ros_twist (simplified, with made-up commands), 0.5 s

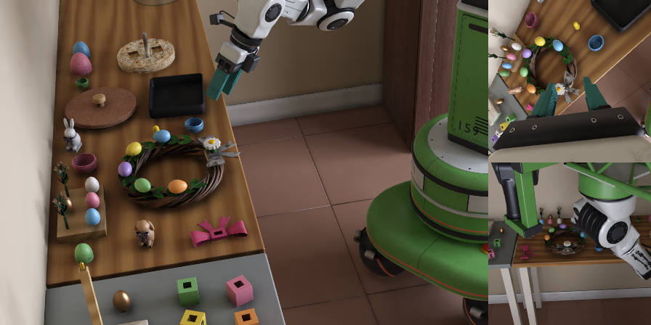R 706 -252 166, 39 -29 -87, -90 -29 -31, 52. Base. Camera 1746 917 1117, -55 -59 -60, -69 72 -7

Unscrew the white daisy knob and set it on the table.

twist: {linear: {x: 0.125, y: 0.077, z: -0.055}, angular: {x: 0.56, y: 0.75, z: -0.02}}
gripper: {position: 0.052}
cmd_vel: {linear: {x: 0.000, y: 0.000}, angular: {z: 0.000}}
